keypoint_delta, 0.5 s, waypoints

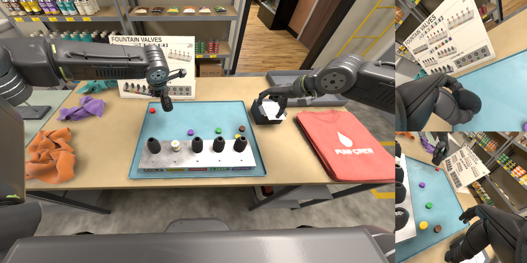R 254 352 365, 0 100 0, -58 0 82, 65, tips 12 0 104, 20 78 106, 6 78 105, -8 34 56, -18 33 50. L -131 382 439, 8 99 -15, 41 -17 -89, 36, tips 13 -15 104, 20 -65 105, 5 -63 105, -8 -33 49, -18 -34 44. Base. Head -1 53. Camera 527, 0 80 60, 100 0 0

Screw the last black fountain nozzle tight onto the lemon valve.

R501500500502500496497500504t499500500i500501500m500500500r500500500l500500500 L531502360527501541505497485t500488498i499507499m500507498r500498499l500499498 B500500500
